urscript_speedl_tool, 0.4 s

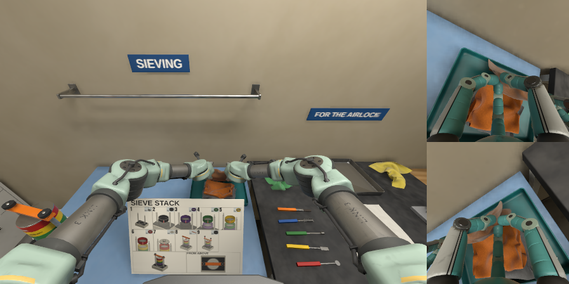R 100 647 597, -1 74 67, 45 60 -66, 4, tips 0 -12 144, 8 4 142, -7 5 143. L -31 644 605, 11 74 67, 54 -61 58, 1, tips 0 13 145, 5 -4 142, -6 -3 142. Base. Head 0 36. Camera 1557, 0 59 81, 100 0 0

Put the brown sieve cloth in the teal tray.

speedl(in_tool([-0.009, 0.015, -0.010, -0.02, -0.02, 0.00]), a=5) # right
rq_move(255) # right
set_thumb([0.000, 0.000, 0.000]) # right
set_index([0.000, 0.000, 0.000]) # right
set_middle([0.000, 0.000, 0.000]) # right
speedl(in_tool([-0.009, -0.013, -0.010, 0.02, -0.01, -0.01]), a=5) # left
rq_move(255) # left
set_thumb([0.000, 0.000, 0.000]) # left
set_index([0.000, 0.000, 0.000]) # left
set_middle([0.000, 0.000, 0.000]) # left
set_base([0.000, 0.000, 0.000])
set_head([0.00, 0.00])
